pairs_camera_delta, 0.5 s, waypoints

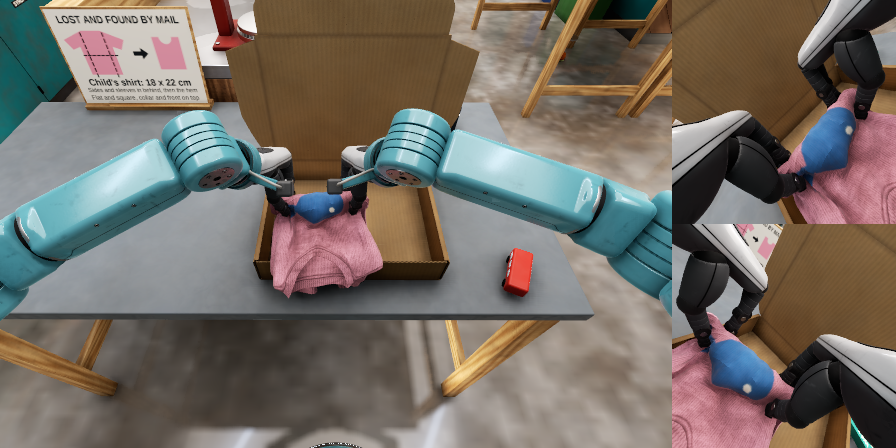R 24 -44 579, -13 61 78, -21 -78 58, 9, tips 13 26 125, 21 50 125, 1 50 127. L -85 -42 577, 13 61 78, -20 79 -58, 8, tips 18 -26 125, 21 -48 125, 8 -49 126. Base. Head 0 52. Camera 556, 0 -62 -79

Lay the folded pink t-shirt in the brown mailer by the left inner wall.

R: position x=+1 y=-6 z=+77 rotation rx=+0.1 ry=+0.0 rz=+0.1 grip=-9 thumb thumb_x=+5 thumb_y=+32 thumb_z=-11 index index_x=-3 index_y=-21 index_z=-10 middle middle_x=+4 middle_y=-12 middle_z=-7 | L: position x=+0 y=-7 z=+77 rotation rx=+0.2 ry=+0.1 rz=+0.0 grip=-8 thumb thumb_x=+1 thumb_y=-32 thumb_z=-11 index index_x=-2 index_y=+19 index_z=-10 middle middle_x=-3 middle_y=+11 middle_z=-7 | base forward=+0 left=+0 turn_left=+0.0
